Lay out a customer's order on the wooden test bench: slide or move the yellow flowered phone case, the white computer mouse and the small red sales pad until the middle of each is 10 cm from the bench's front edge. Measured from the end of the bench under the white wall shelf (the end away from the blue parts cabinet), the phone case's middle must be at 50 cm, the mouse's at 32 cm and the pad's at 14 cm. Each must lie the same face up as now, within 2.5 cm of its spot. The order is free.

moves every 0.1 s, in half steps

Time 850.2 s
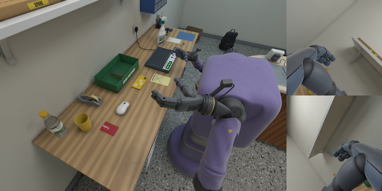C549 R557622437463482409416465541083t517489604i526592607m507592607e640688495 L517579324435497576576498565083t517511604i526408607m507408607e557642264

R502498500 L504498500
R504492500 L504490498e487500509
R506476498e499488488 L506476498e481488514
R506458498500500502500e498476480 L508458499e489470511
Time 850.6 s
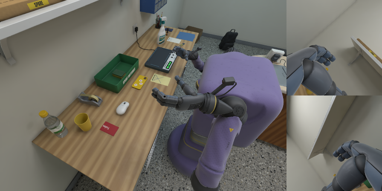C549 R557618437463482409416465541083t517489604i526592607m507592607e640687494 L518576324435497576576498565083t517511604i526408607m507408607e555641266

R506448498e498466480 L508448499500500502500e498456504
R504444500e495460484 L504444500e502450500
R500452500e497460486 L502450502e502454502
R500458502e503460490 L500458502e498462506
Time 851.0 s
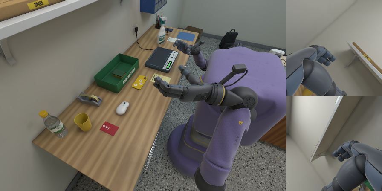C549 R557608436463482409416465541083t517489604i526592607m507592607e639679490 L518565323435497576576499565083t517511604i526408607m507408607e555631266

R500468502e511462491 L498468502e493476513
R500484502e515472491 L498484504500500498500e486494519
Le489502515
R500500502500500498500
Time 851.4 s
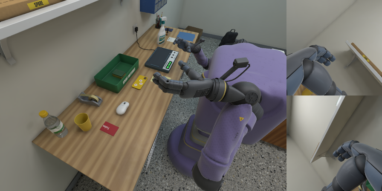C549 R557605437463482409416465541083t517489604i526592607m507592607e642674489 L517562324435497576576498565083t517511604i526408607m507408607e553628270

hold
hold
hold
Lt500503499i500497499m500497499
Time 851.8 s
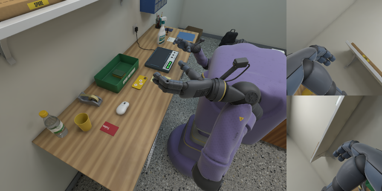C549 R557605437463483409415466541083t517489604i526592607m507592607e641674489 L517562324435497576576498565083t517511604i526408607m507408607e553628269

Lt500509496i500491495m500491495
Lt499515492i500485491m500485491
Lt500517487i500486490m500485489
Li500487489
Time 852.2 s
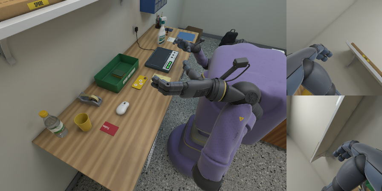C549 R557605437463483409415466541083t517489604i526592607m507592607e641674489 L517562324435497576576498565083t516527595i526393597m507393597e553628269

Li500492493m500492493
Lt500503497
hold
L502498500t500499501i500503503m500503503
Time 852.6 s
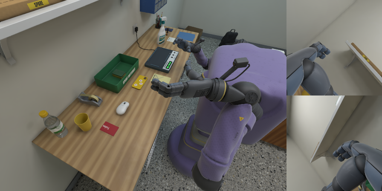C549 R557605437463483409415466541083t517489604i526592607m507592607e641674489 L517562324435497576576498565083t517531591i526387592m507387592e553628269

L488510501498498500500t500492507i500512509m500512509
L468528503494498498500t500489508i500512509m500512509
L445548508493496493500t500490507i500512508m500512508
L433560509491494491500t500494504i500505503m500505503
